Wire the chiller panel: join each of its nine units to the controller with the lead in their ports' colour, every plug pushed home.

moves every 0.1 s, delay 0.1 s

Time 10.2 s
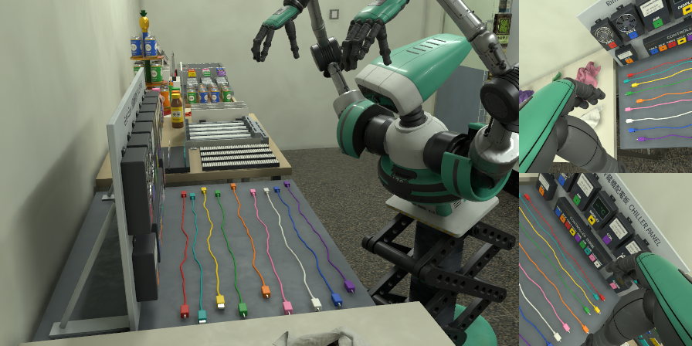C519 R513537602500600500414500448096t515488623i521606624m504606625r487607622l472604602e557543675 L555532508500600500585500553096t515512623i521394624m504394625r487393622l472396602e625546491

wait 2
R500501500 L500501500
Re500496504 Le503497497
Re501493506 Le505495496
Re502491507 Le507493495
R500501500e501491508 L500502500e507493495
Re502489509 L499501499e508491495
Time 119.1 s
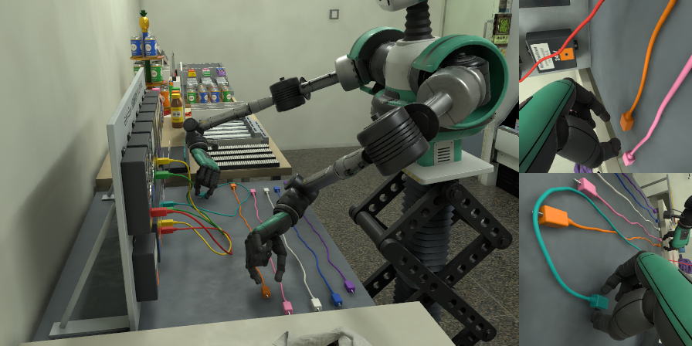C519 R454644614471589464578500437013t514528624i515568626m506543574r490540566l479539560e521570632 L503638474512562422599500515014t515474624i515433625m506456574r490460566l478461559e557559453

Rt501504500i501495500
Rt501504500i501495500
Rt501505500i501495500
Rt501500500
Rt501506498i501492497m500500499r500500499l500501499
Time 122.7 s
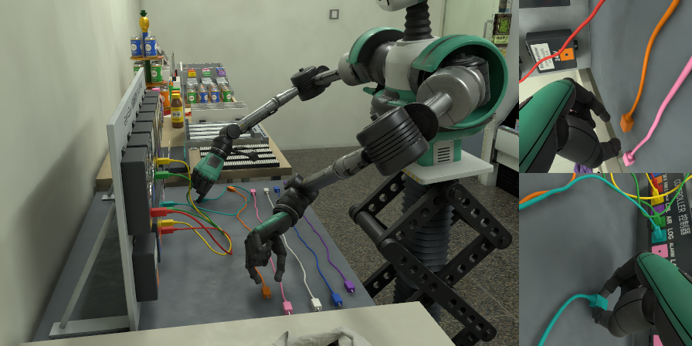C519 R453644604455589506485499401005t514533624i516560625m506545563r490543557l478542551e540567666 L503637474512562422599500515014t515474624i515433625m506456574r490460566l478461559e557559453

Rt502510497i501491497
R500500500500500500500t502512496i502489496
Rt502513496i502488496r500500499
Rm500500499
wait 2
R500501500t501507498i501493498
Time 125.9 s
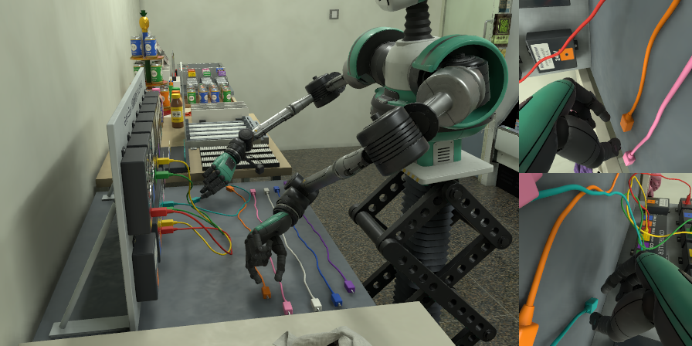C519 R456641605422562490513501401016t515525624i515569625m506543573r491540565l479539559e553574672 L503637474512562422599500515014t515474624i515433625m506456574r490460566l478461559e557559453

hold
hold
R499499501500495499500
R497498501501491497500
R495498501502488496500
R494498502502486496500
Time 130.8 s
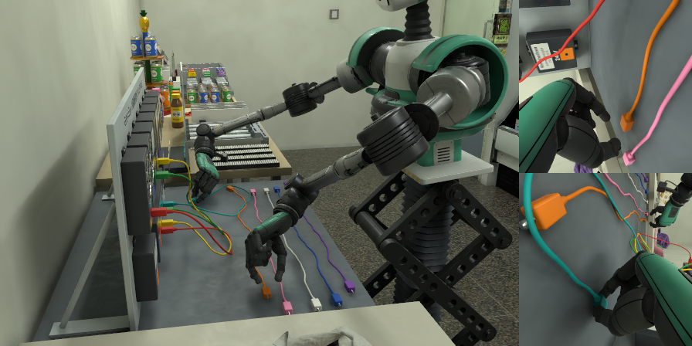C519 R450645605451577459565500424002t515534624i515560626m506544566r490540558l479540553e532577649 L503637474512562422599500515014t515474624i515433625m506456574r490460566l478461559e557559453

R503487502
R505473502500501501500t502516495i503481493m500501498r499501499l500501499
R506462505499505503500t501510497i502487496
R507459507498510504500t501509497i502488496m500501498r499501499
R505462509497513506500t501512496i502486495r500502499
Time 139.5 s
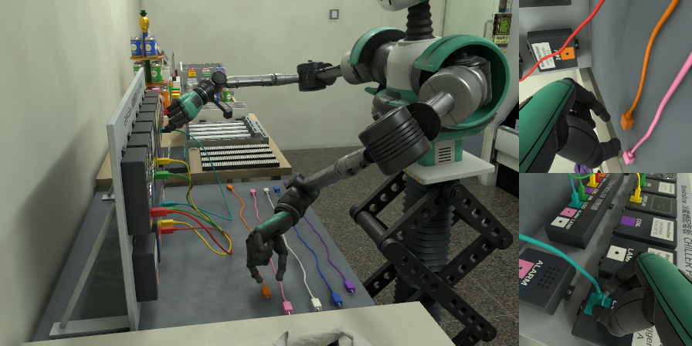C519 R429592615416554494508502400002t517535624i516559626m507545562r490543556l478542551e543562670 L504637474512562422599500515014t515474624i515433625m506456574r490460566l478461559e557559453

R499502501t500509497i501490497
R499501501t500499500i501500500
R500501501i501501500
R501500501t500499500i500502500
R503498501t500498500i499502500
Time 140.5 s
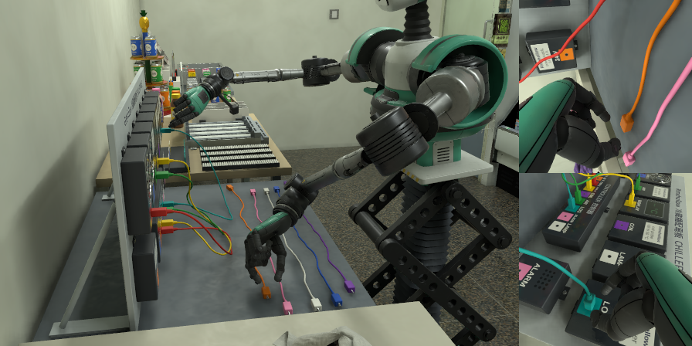C519 R436588617415553495507502400014t516527624i515568625m507545565r490541559l479540554e549558676 L503638474512562422599500515014t515474624i515433625m506456574r490460566l478461559e557559453

R551508509r500498503l500500502
R549514504497504502500m500500502r500499503
R544519498495509504500m500500502l500500502
R535523494494514504500l500500502
R525523492493516504500m500500502r500501501
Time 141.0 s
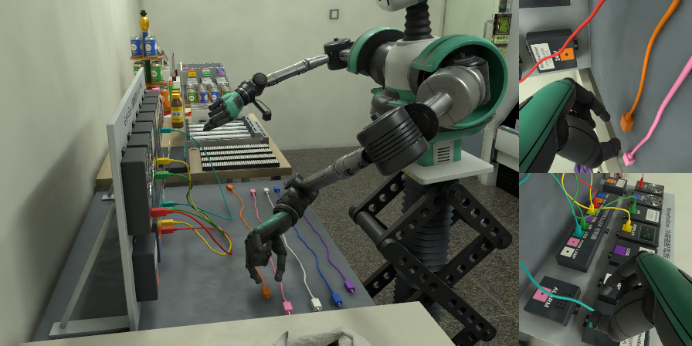C519 R461593620413549497502499400014t516527624i515567625m507544572r490539564l479539558e570543686 L503637474512562422599500515014t515474624i515433625m506456574r490460566l478461559e557559453

R519522492493516503500r500501501
R515521494495517502500r500501501
R512520497496518501500
R511520500497518499500
R508518502498518497500
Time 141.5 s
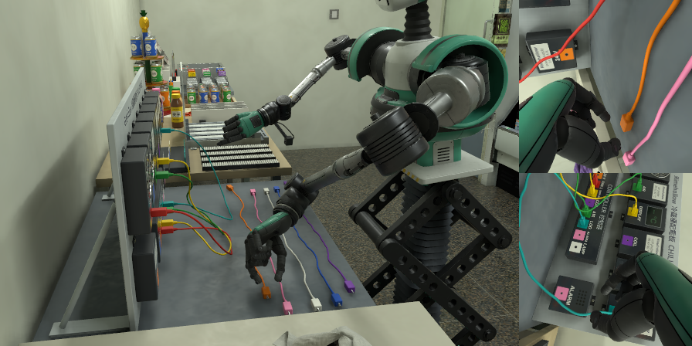C519 R471605618413546519472487405014t516527624i515567625m507544574r490540566l478539559e570544686 L503637474512562422599500515014t515474624i515433625m506456574r490460566l478461559e557559453

R505517504499518496500
R503517505500518495500
R503516506500517495500
R503515506500517495500
R502515507500518495500
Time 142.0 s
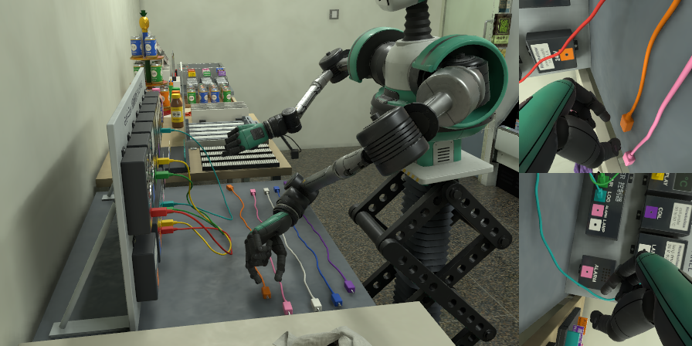C519 R475614621427552545442489419014t516527624i515567625m507544574r490540566l478539559e566555684 L503637474512562422599500515014t515474624i515433625m506456574r490460566l478461559e557559453

R502516507500518494500
R501516507500517494500
R501515507500517495500
R501516507500517495500
R500522506500516495500
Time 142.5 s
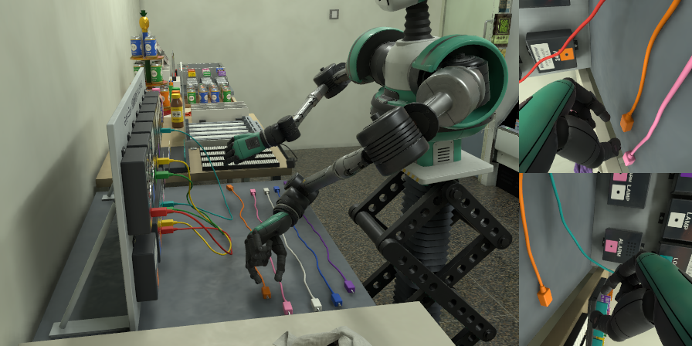C519 R477623626451558565419495442014t516527624i515567625m507544574r490540566l478539559e561568679 L503637474512562422599500515014t515474624i515433625m506456574r490460566l478461559e557559453

R497527505500514496500
R495528503500509498500
R495524500500504499500
R497514499
hold
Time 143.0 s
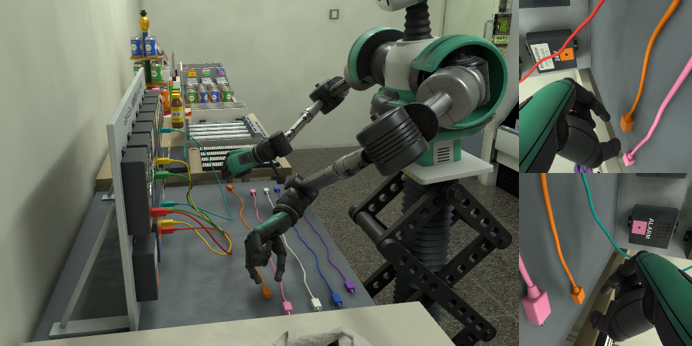C519 R476637628469561573408501460014t516527624i515567625m507544574r490540566l478539559e557580671 L503637474512562422599500515014t515474624i515433625m506456574r490460566l478461559e557559453

hold
hold
R501503500499498500500 L499504500
R501507500499497500500 L497509500499501500500
R501510500499497501500 L497512500
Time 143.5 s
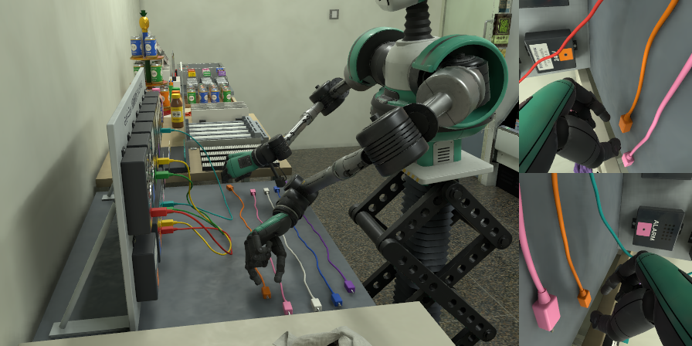C519 R476639628467561572409500458014t516527624i515567625m507544574r490540566l478539559e557580671 L503639474512562422599500515014t515474624i515433625m506456574r490460566l478461559e557560454

R501512499499497501500 L499512500500501500500
R501512500 L500510500
R500510500 L500509500
R500506500
hold
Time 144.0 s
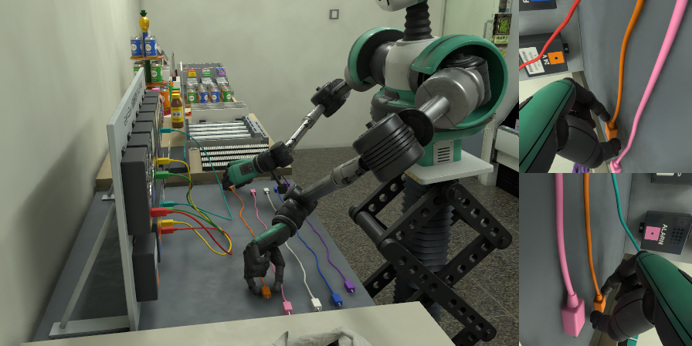C519 R476645628465562570410499456013t515527624i515567625m507544574r490540566l478539559e558581671 L502644474511561422599500513014t515474624i515433625m506456574r490460566l478461559e556563455

Lt500499500i500502500
Rt501500501 Lt501494499i501507499m500500499r500500499l501500499
Rt501501501i500498500 Lt501492498i501509498m500500497r500500497l501500497
Rt501504500i500496500 Lt501492499i501509498
Rt501505500i500496500 Lt500494499m500500497r500500497l501500497
R499500500t501506500i500495500 Li500505499m500500497r500500497l501499498
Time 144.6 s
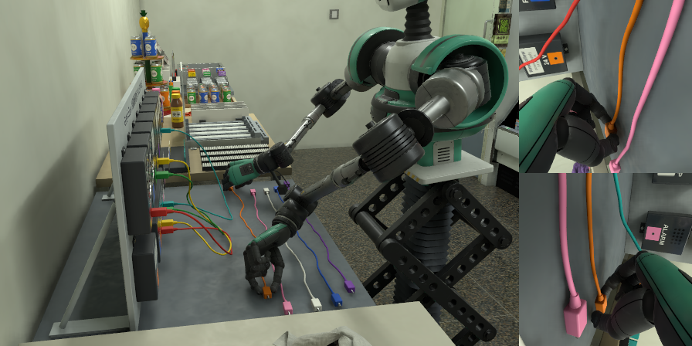C519 R476645628465562570410499456012t514528625i515565625m507544574r490540566l478539559e558582670 L502644474511561422599500513005t516468623i516439624m506456572r490460563l479461557e556563456

Ri501495500 Lt500495499m500500497l500499498
Rt501505500i501495500 Lt501494499i501506499m500500497r500500497l500500498
Rt501501500i501494500 Lm500500497l500500498
Rt501507498i501493498m500500499 Lt501493498i501506498m500500497r500499497l500499498
Rt502515495i502486495m500500497r500500497l501500498 L500501500i501507498m500500497l500499498
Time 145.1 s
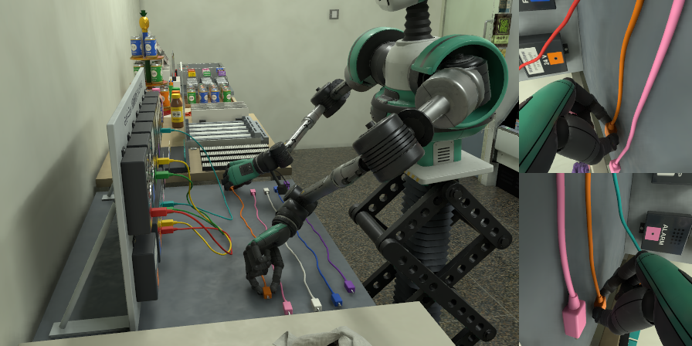C519 R476645627465562570410499456005t514533625i516561626m507544574r490540566l478539559e558582670 L502644474511561422599500513004t515467624i516440625m506456567r490460559l479460554e556563456

Rt502521492i503481492 Lm500500497
Rt502517494i503484494m500500497r500500497l501501497 Lt501492498i501508498m500499498r499499499l500499499
Rt502510497i502490496m500500497r500500497 Lt501490497i502510497
Rt501509497m500500497l500500498 Lt501488496i502512496m500499499r500499499
R500500500t502511497i502489496m500500497r500500497l500500498 Lt501486496i502514495r500499499
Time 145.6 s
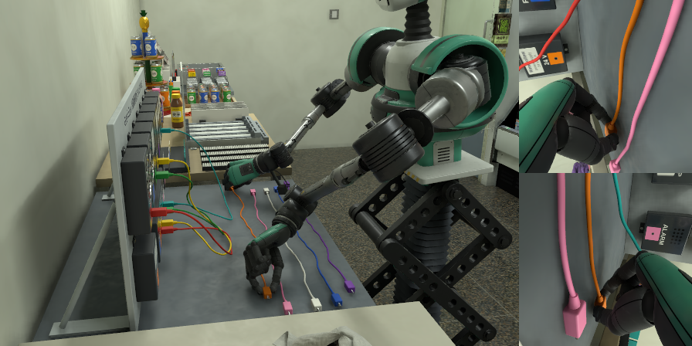C519 R476645628465562570410499456003t515534624i516560626m507544570r490540562l479540556e558582670 L502644474511561422599500513004t515467624i516440625m506455563r490459557l478459551e556563456

Rt501513496i502487496m500500497l500500498 Lt502484495i503516494
Rt502515495i503485495m500500497r500501497l500501498 Lt502482494i503517493r500499499
Rt501513496i502487496m500500497l500501498
R501498500t502512496m500500497r500501498l500501498 L501498500
R504485498t502514496i502486495l500501498 L503486500500501500500t502485495i503515494
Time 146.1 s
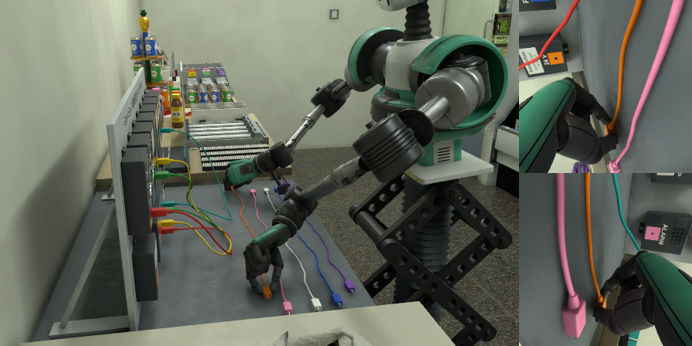C519 R476645628465562570410499456003t515534624i516560625m507544566r490541558l479541553e558582670 L502644474511561422599500513003t515466623i516441625m506455563r490458556l478458551e556563456

R506470495501498500500t501508498i501491497m500501498r499501498 L504471501501503501500t502486496i502513496e506483489
R508464482501493500500 L504465503502508501500t501492498i501507498
R508467468501489500500r499501499 L501466503504513502500
R506474457502486500500i501492497r500501500 L497473503505515502500t501491497i501511496
R504479451502484501500e488506490 L495479502505516502500t502488496i502513495
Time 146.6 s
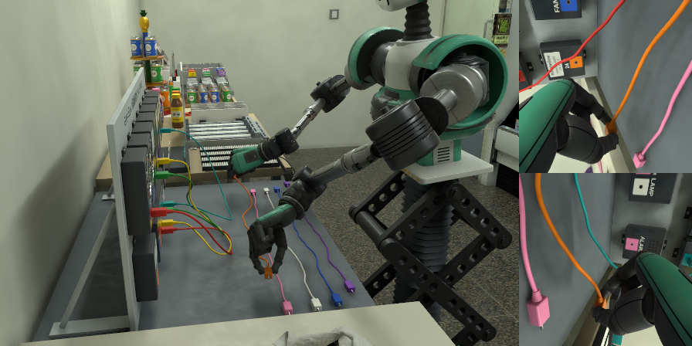C519 R479631620458561567415500448004t514534624i516560625m507545563r490542556l478542551e558578673 L503631476501564423600501502004t515466624i516440625m506455563r490457556l478458551e561555448

R504482450502483501500t502509497 L494483503505517502500t502490497i502510497
R503482451502483500500i501492498 L494483503506518502500t501492498i501508498
R504482450502483500500 L494482503506518502500t501490497i502510497
R504481450502483501500t501510497i501491497 L494483502505517503500t501488496i502512496
R504483450501483501500t502511497i502488496 L494485502504517503500t501486495i502514495
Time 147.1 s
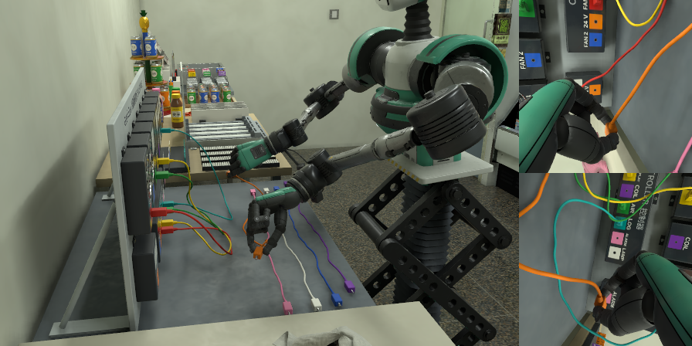C519 R480621593440558554434502425004t515534624i516560625m507545563r490543556l478542551e551583665 L499621478475571434596506471004t516466624i516440625m506455563r490457556l478458551e576548439

R504485450501483500500t502513496i502486495e483506480 L495487502503518503500t501484495i502516494
R504488450501483500500t502515495i502485495e482505478 L495489500501518504500t502483494i503518493
R505491449500484501500t502517494i503483494e483507476 L496492499499517505500
R506495448500485502500t502519493i503482493 L497497499497516506500
R506498449500486502500 L498501498496516506500
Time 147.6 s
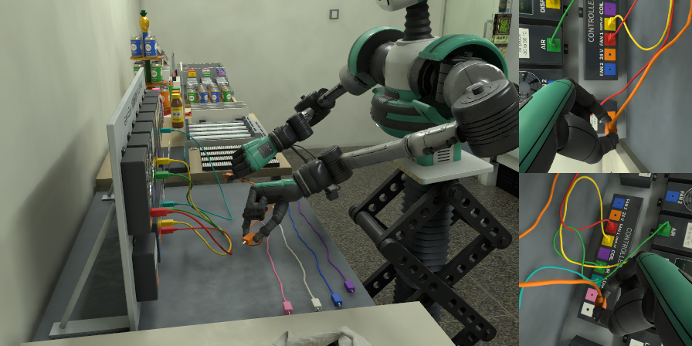C519 R482614565425557535460504408003t515534624i516560625m507545563r490543556l478542551e542587653 L495615479452570447581513443003t516466624i516440625m506455563r490457556l478458551e591546434

R507502449499487502500t503519493 L499504496494516507500
R507504448498487502500 L500505496493515508500
R507505448498487502500e490505469 L500506496492514508500t502486495i502515494
R507505449499487502500 L499507495492514507500t501492498i500509497
R505505449499487502500 L496508495492515507500t501494498i500507497
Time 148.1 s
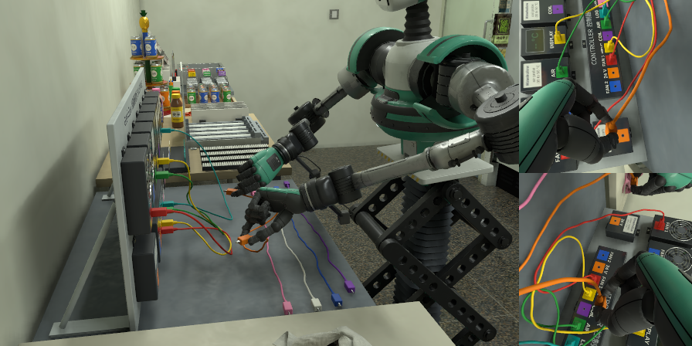C519 R485615536417554515484502401003t514534624i516560625m507545563r490543556l478542551e536592636 L494616477430557457560513421003t516466624i517440625m506455563r490457556l478458551e599548433

R502507451499488502500 L492508493493515506500
R492509459499489501500 L484509490494514504500i501507498
R481512468499490501500 L477511488495513503500
R471514478499492501500 L472513487496512501500
R464516489499494501500 L467513486497510498500
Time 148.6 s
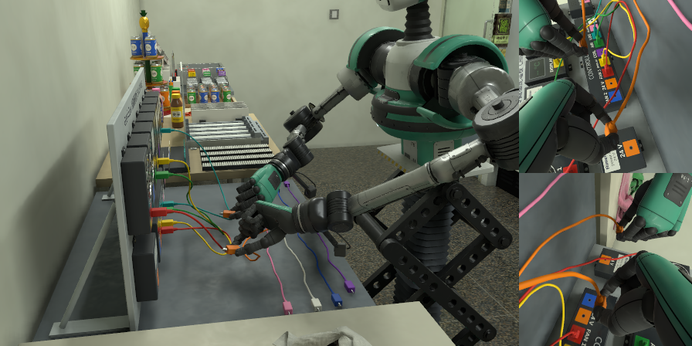C519 R483619512414551497504501400003t514534624i516560625m507545563r490543556l478542551e532592621 L487621473416545471536507407004t516467624i516440625m506455563r490457556l478458551e597550433

R458516496499495501500 L462513485498508497500
R455517500499496500500 L460513484498508497500t500492498i501508497
R454517502499496500500 L460513484499509497500t501490497i502511496
R461514502500497500500 L466510486499507497500t501488497i502512496
R471510503500498500500 L475507490499505497500t500486495i502514495
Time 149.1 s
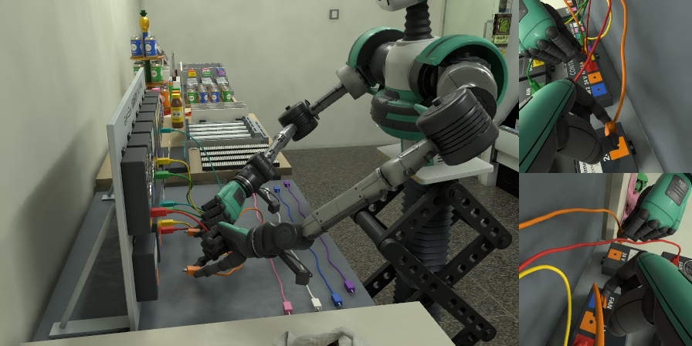C519 R462628507414550488514500401003t514534624i516560625m507545563r490543556l478542551e528587614 L467629465414548483520502402004t516467624i516440625m506455563r490457556l478458551e575549439

R485505502 L488504494t500488496i502512496
R495502502t503516495i503484494 Lt500493498i501507498
Rt502510497i502490497r500501499
R500499501t501508498i501492498 L501499500
hold
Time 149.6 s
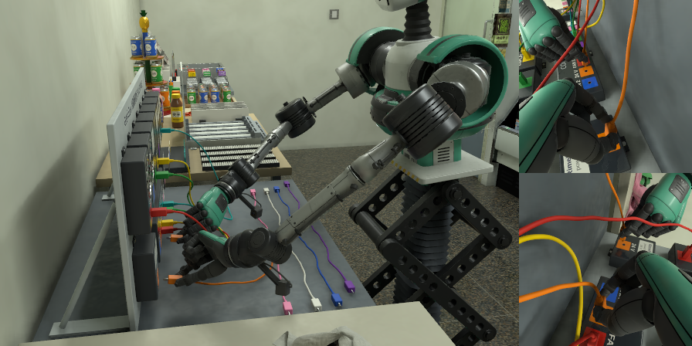C519 R454631508414550487516501401003t515534624i516560625m507545563r490543556l478542551e526584611 L461631463414550487515500401004t515466624i516440625m506455563r490457556l478458551e566549444

hold
R500500500
hold
R500500500
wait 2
R500499500
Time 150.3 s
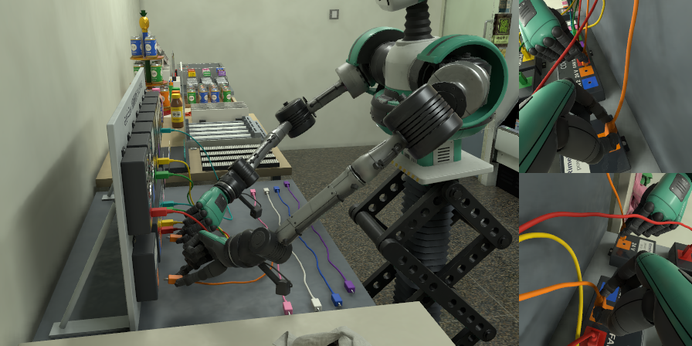C519 R453631508415550487515501401004t515534624i516560626m507545563r490543556l478542551e526584611 L461631463414550487516500401004t515466624i516440625m506455563r490457556l478458551e566549444

R499499499500499500500 L499499500499501500500
R496500499501497500500 L496497499499502499500
R494500499501497500500 L495496499
R495499499t501508498i501492498 L495497500499501499500t500494498i501507498
R496499499r500500501 L496499500
R496499500 L497499499500500500500m500500501
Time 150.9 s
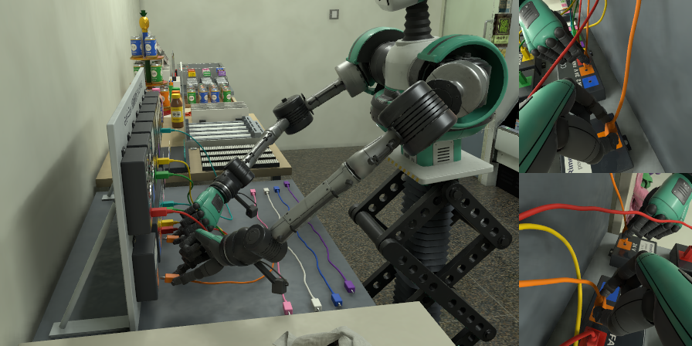C519 R451631507415550485518501402004t515534624i515560626m507545563r490543556l478542551e524581610 L459630462415551488514499401004t515466624i516440625m506455563r490457556l478458551e564548446

R497499500 L497499499
R497497500 L497497500
R496496501i501492497m500500501 L497496500
R496496501t501510497i502490496 L496496499
R496497501t501512496i502489496 L496497499t500492498i501509497
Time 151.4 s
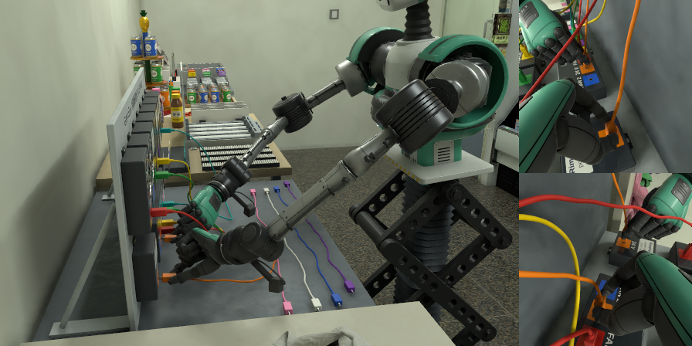C519 R450630507415550485519501402004t515534624i516560626m507545563r490543556l478542551e524579609 L458629462415551488514499401004t516466623i516440625m506455563r490457556l478458551e563547446

Rt500514496i502487496r500500499 Lt501490498i502511497
R497500501t500515495i502486495m500500499 Lt501488497i502512496
R497500501500500500500t500516494i502484494 Lt501486496i502514496
Lt500485495i502515495m500500499
Ri503484494
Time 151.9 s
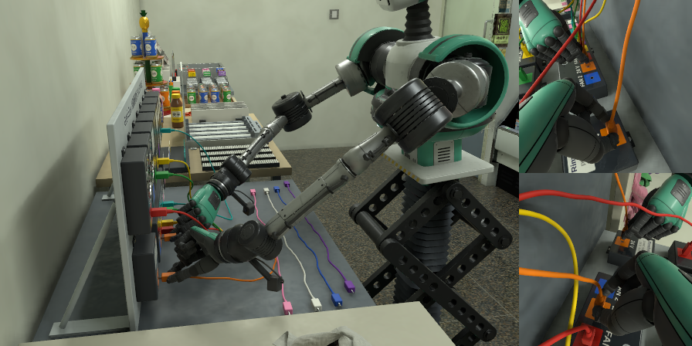C519 R450629507415551484519501402003t516534624i516560625m507545563r490543556l478542551e523579609 L457629462415551488514499401004t516466624i516440625m506455563r490457556l478458551e563547447

Li503516494
hold
hold
hold
hold
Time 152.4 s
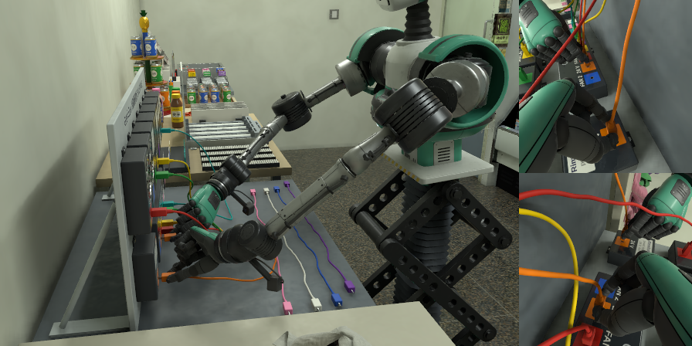C519 R450629507415551484519501402003t516534624i516560625m507545563r490543556l478542551e523578609 L457629462415551488514499401003t515466624i516440625m506455562r490457556l478458551e563547447

hold
hold
hold
hold
Lt502485495i502515494
hold
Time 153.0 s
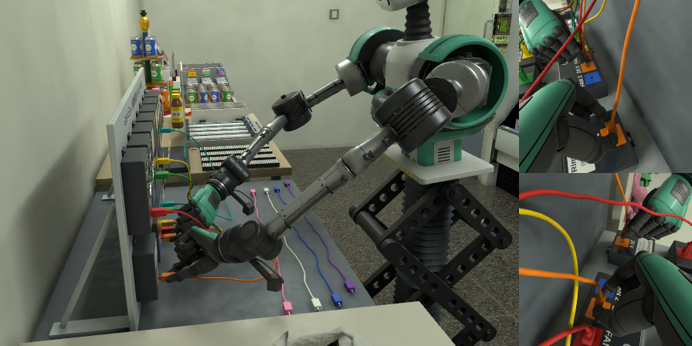C519 R450629507415551484519501402003t516534624i516560625m507545563r490543556l478542551e523578609 L457629462415551488514499401003t515466624i516441625m506455562r490457556l478458551e563547447

hold
hold
hold
hold
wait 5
R495500501t501519493i503480492 L497500499t502481493i503518493m500500501
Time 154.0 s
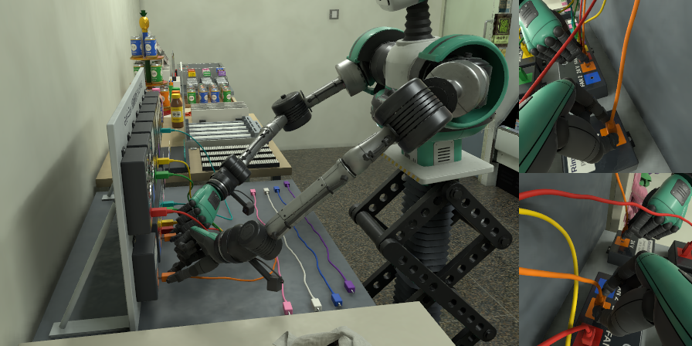C519 R450629507415551484519501402003t515534624i516560625m507545563r490543556l478542551e523578609 L457629462415551488514499401003t516466624i516441625m506455562r490457556l478458551e563547447

R493500501501500500500t502529487i505471486m499500501 L495500499t504471487i505527487
R492500501t502531486i505469484 L494500498499500500500t504469486i506529486
R490500501 L493501498t504469485i506530485
R489501502 L492501497499501500500
R488501502501500501500 L491501497
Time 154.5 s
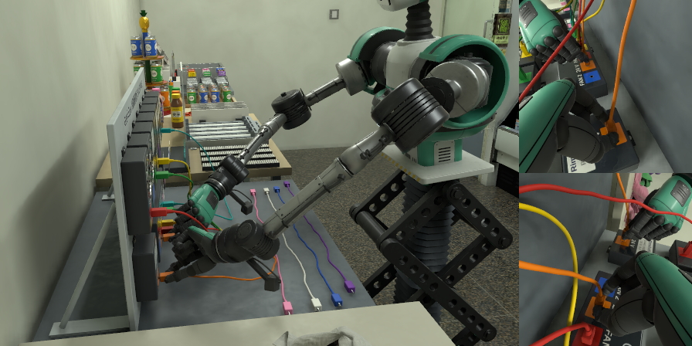C519 R449629507415551484519502402002t516535624i517559625m506545563r490543556l478542551e522577608 L456628462415551488513498401002t516465624i516441625m506455563r490457556l478458551e561547448

hold
Rt503531485m500500499
hold
hold
R488502502t503532485i505468483
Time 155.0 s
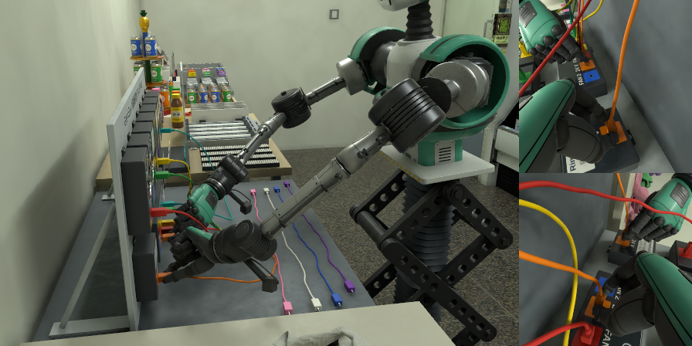C519 R448629507415551484520502402002t516535623i517559625m506545563r490543556l478542551e522576607 L455629461415551489512498401002t517465623i516441625m506455563r490457556l478458551e560548449

Rt503533484
R487503503
R488504503i506467483 Lt502470486m500500499
R488504503
hold
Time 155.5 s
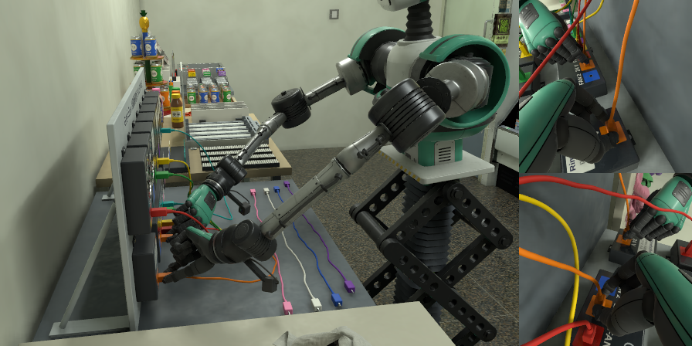C519 R447630507415551484520502402002t517536624i516560625m506545562r490543556l478542551e522576607 L455629461415551489512498401002t516465624i516441625m506455563r490457556l478458551e560548449

R490500503
R490498503
R490498503
hold
R490501503
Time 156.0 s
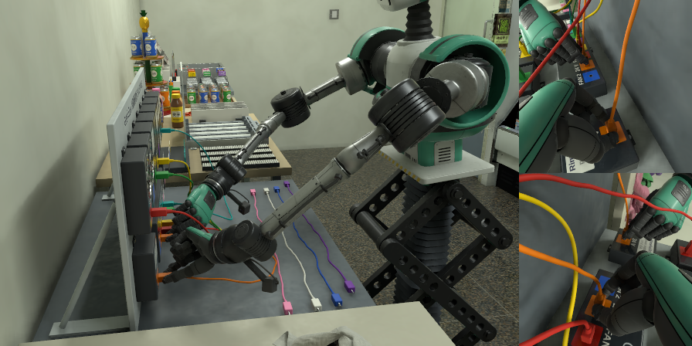C519 R447629507415551484520502402002t517536624i516560625m506545562r490543556l478542551e522575607 L455629461415551489512498401002t516465624i516441625m506455562r490457556l478458551e560548449

R490502503
hold
hold
R495501502t500517494i503482493 L497500499t501484494i503516494
R498501501t500501500i500499500 L499499500t501500500i500501500
R499500500t500499500i500501500 L500499501t500501500i500499500
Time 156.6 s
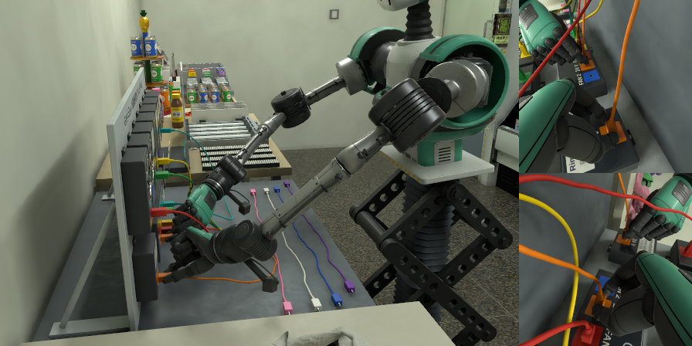C519 R447629507415551484520502402002t517535624i516560625m506545562r490543556l478542551e522576607 L455629461415551489512498401003t516465624i516440625m506455562r490457556l478458551e560547449

R500500501t500499500i500501500 Lt500501500i500498500
R501499500t500498500i500501500 L501499500t500501500i500498500
R503497501t500498500i500502500 L503497501t500502500i500498500
R508490501t499494500i499505500m500499504r500498504l500499503 L507491502t499505500i499495500m500501504r500500503l500501501
R515483502 L512486501i499496500r500501504l500502505
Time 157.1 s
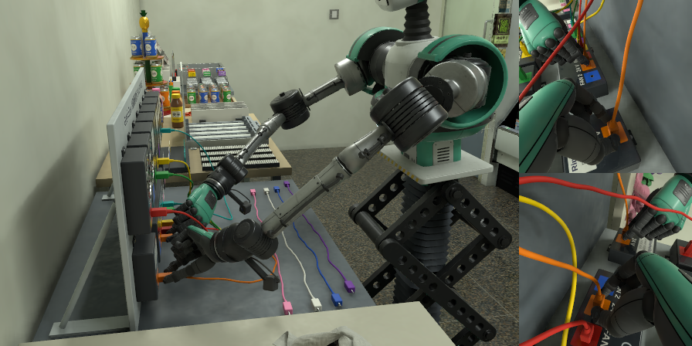C519 R448629507415551485519503402007t517532624i515564626m506545562r490543556l478542551e522577608 L456628462415551488512498401008t517469624i516437625m506455562r490457556l478458551e561547447

R529482501500500499500t499496500i500502499m500499508r500498507l501498506e499500519 L525488498501498501500t499503500m500501508r500502507l500501504
R542486500499501498500e503507521 L537493497502496503500m500500504l500501503
R550488500t499499500i500499500r500500504l500500503 L545496496503494505500r500500503l500500502
R552488501499502499500m500500502r500500502l500500502 L547498497505493505500m500500502r500500502e559515478
R552488505498504498500m500500502r500500502l500500502 L542498500506491505500r500500502l501500502e555520485
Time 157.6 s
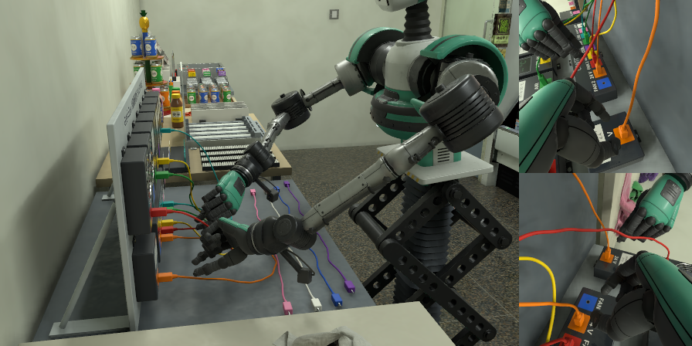C519 R468621508416552485518501402013t516527624i515567625m506543571r490541564l478540557e523579618 L473623460413547484520502402013t516473624i515433625m506456569r490459563l478460556e579544438

R548489512497506498500m500500502 L535497503507488506500m500500502e545516492
R536490525496510500500m500500502 L524496506507487505500m500500502r500500502l500500502e531508496
R521493538496515501500m500501502r500500501 L515497509507486504500m500500502
R507497545496518501500 L509497510508486503500m500500502l500500501
R498497547496518501500 L507497510508486503500m500500502
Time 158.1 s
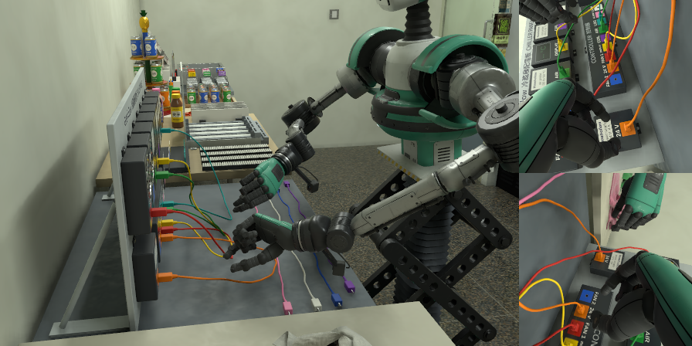C519 R487616520415552497500494400013t515527624i515567625m506543574r490541566l478540559e531589629 L487622463415543470540517410013t516473624i515433625m507457572r490459566l478460559e600551433

R495498547495518501500 L507498509507485503500l501501501
R495498547495519502500e516504524 L508499509506485502500
R494499548496519502500e514502523 L509499507506484501500
R494499548497519502500e514502521 L510499506505484499500
R495501547497519501500e514502519 L510501504504484498500
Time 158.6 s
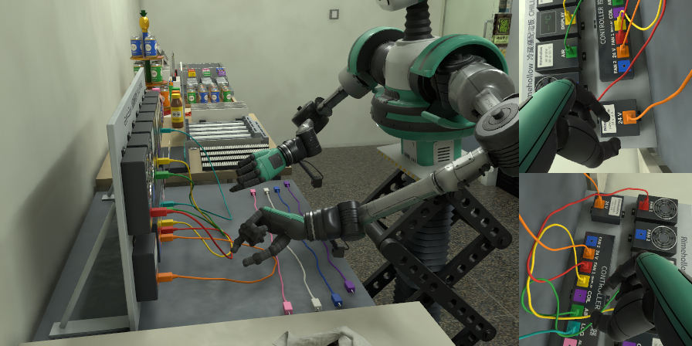C519 R484614547416551520468485406014t515527624i515567625m506544574r490541566l478540559e540592643 L492620467424545453562530428013t516473624i515433625m507457574r490459566l479461560e599553433

R497501545497519500500 L511502502503484497500
R500504543498519499500 L512503499502484495500
R502506541499519497500 L512503498501485494500
R504508539500519496500 L511504497501485493500
R505510537501518495500 L511504497501485493500
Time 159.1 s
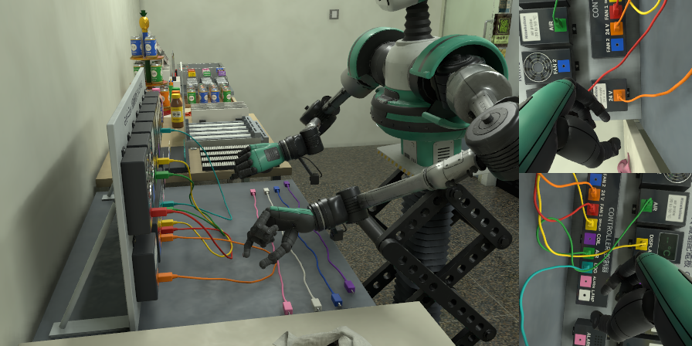C519 R485616571428554544439482423014t515527624i515567625m506544574r490541566l478540559e548593651 L499622466444552436582526450013t516473624i515433625m507457574r490459566l479461560e596555434

R506511535502518495500e506501504 L511504497500485493500
R506511535501518495500e505501503 L512504496500485493500
R507512535501518495500e506502504 L511505496500485493500
R507511535501518494500e506502504 L511505495501485493500
R507510535501519494500e506501504 L511504495501485493500
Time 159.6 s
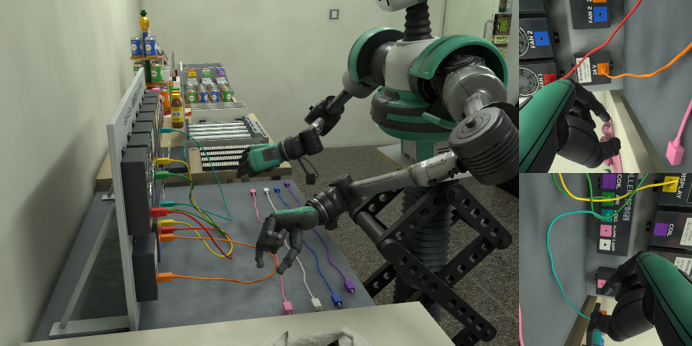C519 R489621590451558565416489447014t515527624i515567625m506544574r490541566l478540559e552594655 L506625464471558424596516475013t516473624i515433625m507457574r490459566l479461560e590557435

R507511535501518495500 L511504496500485493500
R506511535501518495500 L511505495500485493500
R506511535500518495500 L511506495501485493500
R505516533500517495500 L508512496501486494500
R503521529501515496500 L504519496500488495500
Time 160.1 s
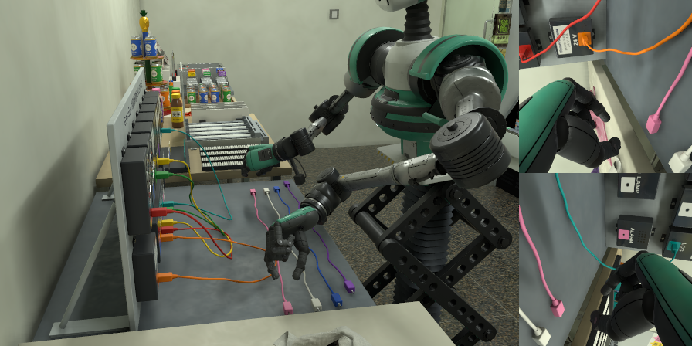C519 R494627610481562576403498477013t515527624i515567625m506544574r490541566l478540559e556594658 L513628461500562421600503502013t516473624i515433625m507457574r490459566l479461560e584559438

R499524519501510498500 L500522497500492497500e483508509
R497523508500504499500 L497520498
R498514501 L497512499
hold
R500500499 L500500500500500500500
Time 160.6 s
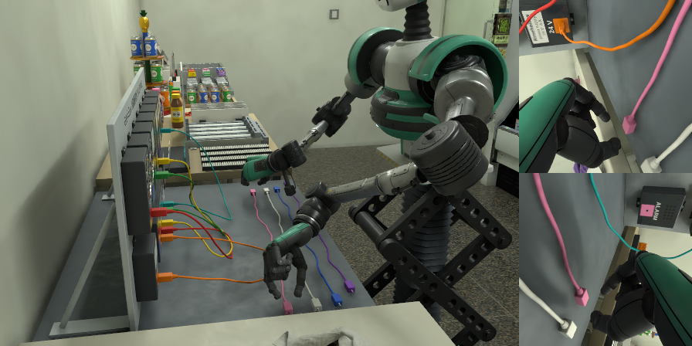C519 R494637617492561579401501489013t515527624i515567625m506544574r490541566l478540559e558595658 L513637459510562422599500512013t516473624i515433625m507457574r490459566l479461560e577563441

hold
R500501500
R500505501 L500504499
R500509501500499501500 L500510499500501500500
R500512500 L500513499
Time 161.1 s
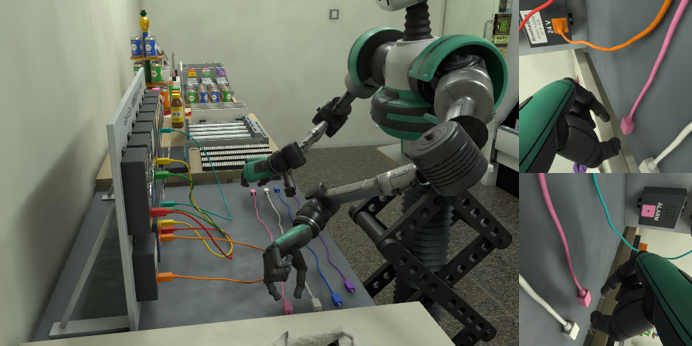C519 R494639617492561578401501489013t515527624i515567625m506544574r490541566l478540559e559596658 L513639459510562422599500512013t516473624i515433625m507457574r490459566l479461560e577564441

R499513500 L500512500
R499512500 L500511500
R500510501 L500510500
L500506500
hold
